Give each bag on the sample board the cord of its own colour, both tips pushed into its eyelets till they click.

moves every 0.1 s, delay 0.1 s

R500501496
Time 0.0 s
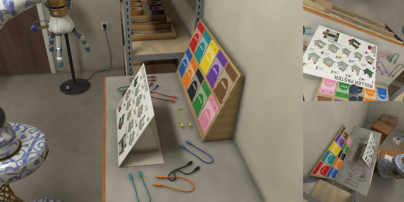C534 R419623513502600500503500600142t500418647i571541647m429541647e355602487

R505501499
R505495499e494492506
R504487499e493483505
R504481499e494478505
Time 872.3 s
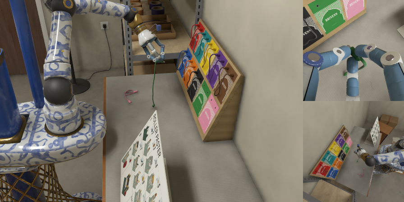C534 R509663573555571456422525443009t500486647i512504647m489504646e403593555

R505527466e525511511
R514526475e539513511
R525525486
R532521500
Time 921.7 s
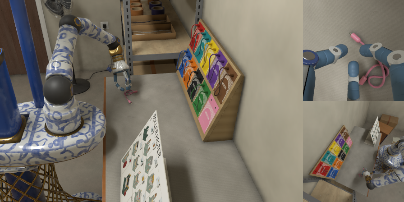C534 R464719602526583451459555573022t500481646i516510646m483510646e401622576

R498501500
hold
R499501498499500500500
R501510494495500497500
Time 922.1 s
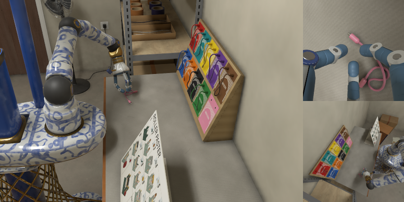C534 R464721601527583451460556573022t500481646i516510646m483510646e401623576

R504521489490500494500
R505525486489500494500
R505524486490500494500
R503519489493500496500
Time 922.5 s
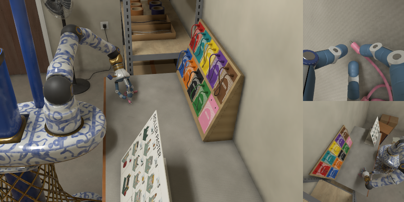C534 R467729596532573440465568564022t500481646i516510646m483510646e401633580

R501514493
R500507496
R499504498i501502501m500502501
hold
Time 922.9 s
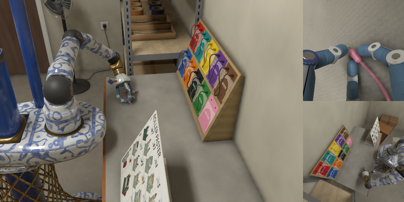C534 R468733594534570437467572561019t500481646i515507645m484507645e401639581

Ri502504502m500504502
Rt500505500i491498501m509498501
Ri487496497m514497497
Ri488496497m516498496
Rm519498492
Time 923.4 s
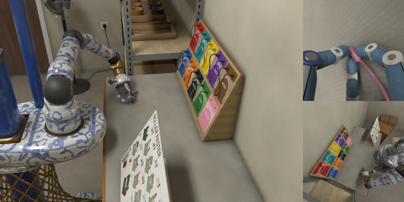C534 R468734594534570437467572561010t500485646i512504646m488504646e401640581

Ri490499497m519499492
hold
Ri487500495m515501493
hold
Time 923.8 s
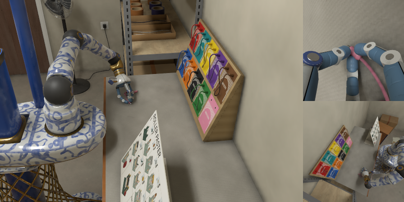C534 R468734594534570437467572561008t500486646i514502647m492503646e401640581

hold
hold
R498497499
R498494499
R499490500
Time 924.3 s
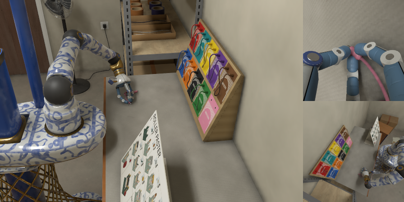C534 R468733594534570437467572561008t500486646i514503647m492504646e401639581

R499487500
R498486499
R498487499
R498492500
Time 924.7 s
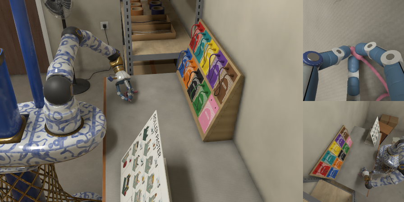C534 R468728594534570437467572561008t500486646i514503647m493504646e401635580

hold
hold
R499501499
hold
hold
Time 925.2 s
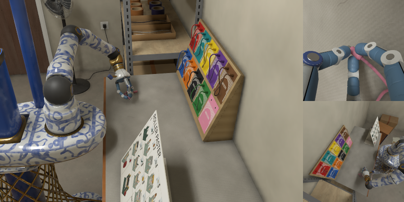C534 R468726594534570437467572561008t500486646i514503647m493504646e400634580

hold
R499501499
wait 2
R498500499
hold
R499490498500497501500
R501473497499493504500e512487496
R503456495498488507500
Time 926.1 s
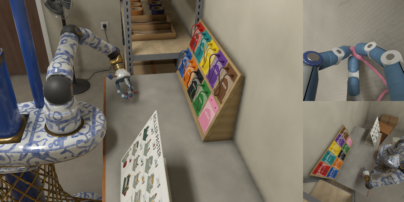C534 R468724594535570438465571561008t500486646i514503647m493504646e400632579

R504443494497485508500
R505436493496483509500
R505434493496482509500e515463478
R505434494496482508500e515467477
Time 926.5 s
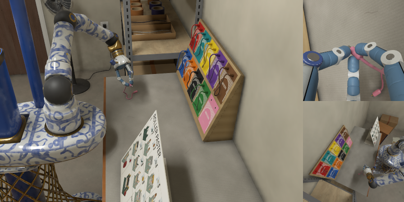C534 R471700591539573443444567548008t500486646i514503647m493504646e398612570

R505434494495482507500e518471477
R505435493494483507500e519475478
R505435493494483507500e519479478
R510439489494481507500e521482478
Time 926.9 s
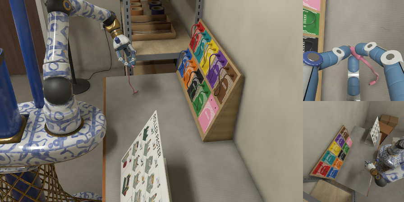C534 R474671589544575451425561526008t500486646i514503647m493504646e398593555

R520449480494480507500e523484478
R530465472494480507500
R537483467494482506500
R540495465494484504500
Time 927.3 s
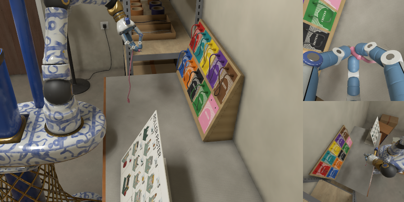C534 R484649581549577459415552496008t500486646i514503647m493504646e403581538

R541499464494484504500
R537503461495485503500
R530510458496488502500
R521517458498492501500
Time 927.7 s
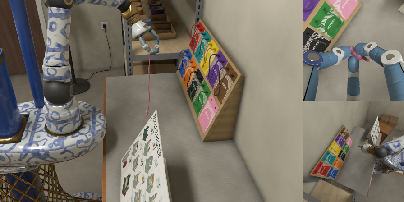C534 R504649565553577465415545471008t500486646i514503647m493504646e409577528

R511523460499496501500
R504526460
R500527461
R499528461
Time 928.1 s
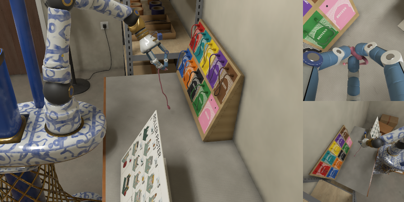C534 R512658548554578468417542463008t500486646i514503647m493504646e412575520

R500528462e517509523
R506528466e522513533
R516528475e531520543
R526525488499500499500
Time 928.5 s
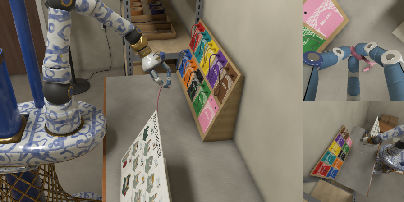C534 R515672531554578468417542464008t500486646i514503647m493504646e414575520

R535519504
R539516515
R540514519
R540513520
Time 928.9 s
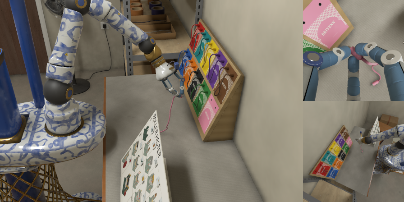C534 R531681531554577467417542463008t500486646i514503647m493504646e425583535

R540513520501499499500
R536513517e554542515
R529511511
R521509507
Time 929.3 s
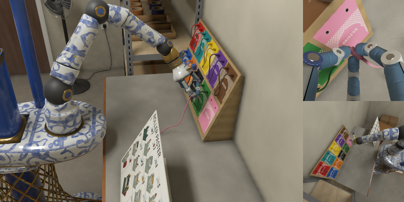C534 R550687539554577467417542464008t500486646i514503647m493504646e440594542

R515507504
R509504503
hold
hold
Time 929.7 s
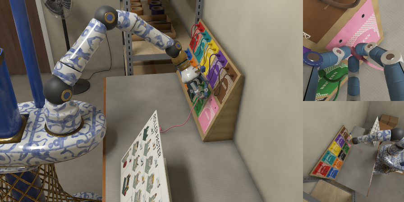C534 R558690541554578468417542464008t500486646i514503647m493504646e447600543

hold
hold
hold
hold
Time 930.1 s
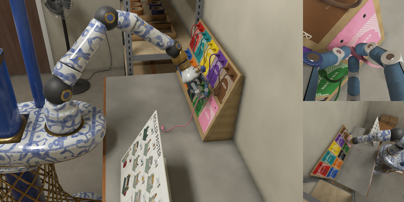C534 R558690541554578468417543463008t500486646i514503647m493504646e447600543

hold
R498498501
hold
hold
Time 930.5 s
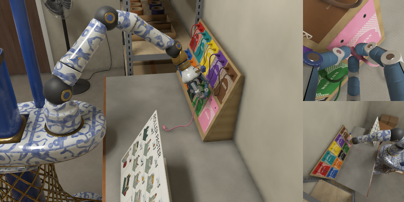C534 R558690542554578468417543463008t500486646i514503647m493504646e447600543

hold
hold
hold
hold
